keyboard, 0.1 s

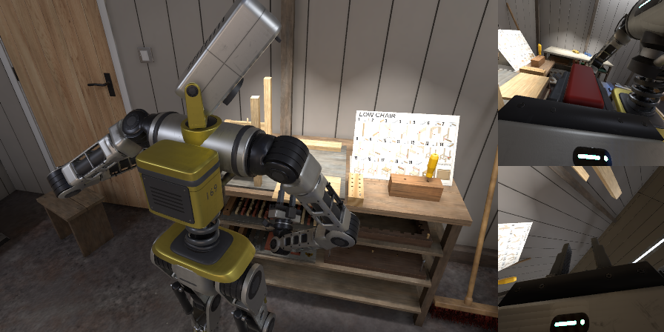R 112 707 968, 19 -65 74, -82 -52 -24, 38. L -189 562 963, 95 -3 -31, -31 0 -95, 42. Base. Camera 1620, -2 53 85, 100 4 0

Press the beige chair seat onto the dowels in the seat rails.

R> d4 f16 w7 k3 e1 j8 L> x10
